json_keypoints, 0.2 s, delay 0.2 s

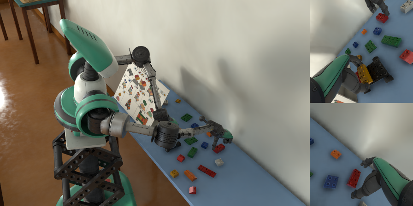R 687 -195 52, 0 -1 -100, 93 36 0, 89, tips 15 -5 124, 23 99 125, 6 99 125, -10 40 66, -21 39 59. L 428 -63 67, -16 12 -98, -93 -35 10, 58, tips 15 -10 124, 24 -82 125, 7 -82 125, -10 -42 56, -22 -41 51. Base. Camera -26 -1215 1285, 24 74 -63, 96 -28 3
{"right": {"points": [686.8, -193.1, 172.3, 635.9, -214.1, 52.5, 738.0, -174.9, 52.1], "thumb": [14.5, -5.5, 124.3], "index": [23.3, 99.2, 125.3], "middle": [6.1, 98.6, 125.2], "ring": [-9.7, 40.0, 66.0], "little": [-21.2, 38.9, 59.3]}, "left": {"points": [446.8, -78.1, 184.8, 391.6, -76.8, 71.3, 464.1, -49.4, 63.2], "thumb": [15.2, -9.5, 124.3], "index": [23.8, -82.5, 125.4], "middle": [6.6, -82.5, 125.2], "ring": [-9.9, -42.3, 56.3], "little": [-21.6, -41.3, 51.0]}, "base": [0.0, 0.0, 0.000]}

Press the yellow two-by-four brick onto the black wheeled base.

{"right": {"points": [686.8, -193.1, 172.3, 635.9, -214.2, 52.5, 737.9, -175.0, 52.1], "middle": [6.1, 98.8, 125.2], "ring": [-9.8, 40.1, 66.1], "little": [-21.1, 39.5, 58.6]}, "left": {"points": [440.8, -71.1, 176.7, 393.6, -64.5, 62.2, 452.8, -43.5, 56.3], "thumb": [18.2, -40.5, 119.3], "index": [22.6, -66.8, 123.4], "middle": [5.8, -65.7, 121.2], "ring": [-9.9, -43.3, 55.3], "little": [-20.9, -40.5, 51.6]}, "base": [-0.1, 0.0, 0.000]}
